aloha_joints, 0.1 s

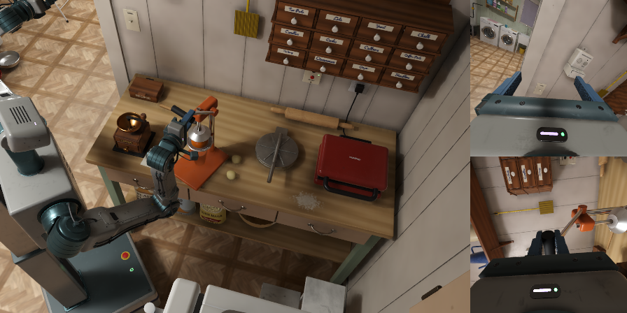R joints 53 -12 130 26 -100 -94, 578 -76 474, 81 58 -6, -6 -3 -100, 23. L joints 60 110 127 65 -83 -107, 339 553 648, 83 56 -7, 54 -76 34, 110. Torso joints 713. Camera 210 -903 1517, 33 48 -82, 86 -51 5
[1.050, 1.926, 2.224, 1.133, -1.450, -1.861, 1.00, 0.933, -0.206, 2.263, 0.452, -1.745, -1.638, 0.21, 0.713]

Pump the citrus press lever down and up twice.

[1.043, 1.928, 2.222, 1.131, -1.445, -1.857, 1.00, 0.660, -0.164, 2.405, 0.548, -1.494, -1.737, 0.00, 0.713]
